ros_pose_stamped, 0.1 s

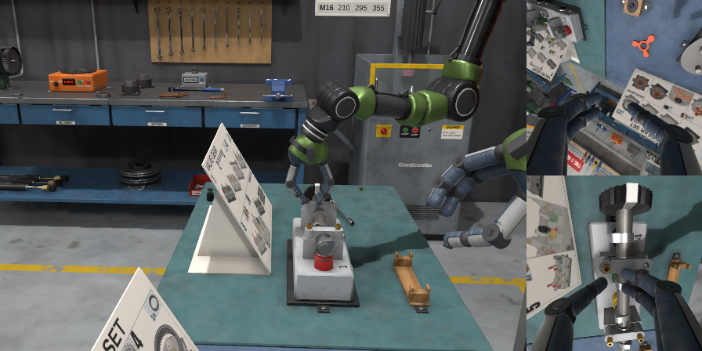R 537 6 163, -10 -2 -100, -99 -8 10, 18, tips 0 -18 146, 12 17 147, -12 17 146. L 409 574 356, 62 -33 -72, -1 91 -42, 36, tips 0 27 145, 12 -26 146, -12 -26 146. Base. Camera 602 1116 585, 4 -95 -32, -100 -5 1
right_pose: {position: {x: 0.5369, y: 0.0055, z: 0.1635}, orientation: {x: 0.734, y: -0.677, z: -0.030, w: 0.038}}
right_gripper: {position: 0.0180}
right_thumb: {thumb_x: 0.0000, thumb_y: -0.0181, thumb_z: 0.1456}
right_index: {index_x: 0.0115, index_y: 0.0172, index_z: 0.1467}
right_middle: {middle_x: -0.0115, middle_y: 0.0169, middle_z: 0.1464}
left_pose: {position: {x: 0.4092, y: 0.5744, z: 0.3562}, orientation: {x: -0.073, y: 0.923, z: -0.203, w: 0.317}}
left_gripper: {position: 0.0357}
left_thumb: {thumb_x: 0.0000, thumb_y: 0.0268, thumb_z: 0.1453}
left_index: {index_x: 0.0115, index_y: -0.0258, index_z: 0.1465}
left_middle: {middle_x: -0.0115, middle_y: -0.0262, middle_z: 0.1461}
base: {forward: 0.0000, left: 0.0000, turn_left: 0.000}

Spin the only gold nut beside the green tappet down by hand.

right_pose: {position: {x: 0.5296, y: -0.0041, z: 0.1639}, orientation: {x: 0.780, y: -0.624, z: -0.026, w: 0.032}}
right_gripper: {position: 0.0179}
right_index: {index_x: 0.0115, index_y: 0.0173, index_z: 0.1466}
right_middle: {middle_x: -0.0115, middle_y: 0.0171, middle_z: 0.1462}
left_pose: {position: {x: 0.4085, y: 0.5736, z: 0.3570}, orientation: {x: -0.073, y: 0.924, z: -0.202, w: 0.317}}
left_gripper: {position: 0.0359}
left_thumb: {thumb_x: 0.0000, thumb_y: 0.0264, thumb_z: 0.1454}
left_index: {index_x: 0.0115, index_y: -0.0261, index_z: 0.1469}
left_middle: {middle_x: -0.0115, middle_y: -0.0263, middle_z: 0.1461}
base: {forward: 0.0001, left: -0.0001, turn_left: -0.001}
